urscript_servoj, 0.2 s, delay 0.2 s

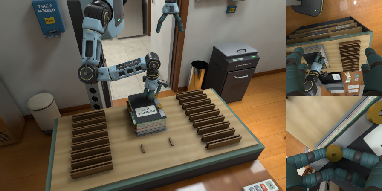R joints -9 39 3 119 40 -104 126, 360 -345 103, 0 0 -100, -34 -94 0, 19, tips 19 -17 109, 19 18 109, -19 6 103, -19 -6 103. L joints 117 13 -100 95 -64 71 91, 418 -71 372, 5 -22 -97, 97 23 0, 112, tips 19 66 131, 19 -66 131, -19 -66 131, -19 66 131. Torso joints 844. Base. Camera 449 -1105 768, -14 75 -65, 99 16 -2
servoj([-0.1609, 0.6807, 0.0467, 2.0701, 0.7006, -1.8212, 2.1974]) # right
rq_move(211) # right
set_thumb([0.019, -0.017, 0.109]) # right
set_index([0.019, 0.018, 0.109]) # right
set_middle([-0.019, 0.006, 0.103]) # right
set_ring([-0.019, -0.006, 0.103]) # right
servoj([2.0450, 0.2315, -1.7493, 1.6525, -1.1196, 1.2456, 1.5895]) # left
rq_move(0) # left
set_thumb([0.019, 0.066, 0.131]) # left
set_index([0.019, -0.066, 0.131]) # left
set_middle([-0.019, -0.066, 0.131]) # left
set_ring([-0.019, 0.066, 0.131]) # left
set_torso([0.844])
set_base([0.000, 0.000, 0.0000])

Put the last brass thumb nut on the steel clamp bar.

servoj([-0.1630, 0.7301, 0.0264, 2.0693, 0.7435, -1.7922, 2.2237]) # right
rq_move(177) # right
set_thumb([0.019, -0.026, 0.109]) # right
set_index([0.019, 0.027, 0.109]) # right
set_middle([-0.019, 0.021, 0.107]) # right
set_ring([-0.019, -0.021, 0.107]) # right
servoj([2.0460, 0.2311, -1.7486, 1.6529, -1.1190, 1.2460, 1.5904]) # left
set_base([0.000, 0.000, -0.0002])
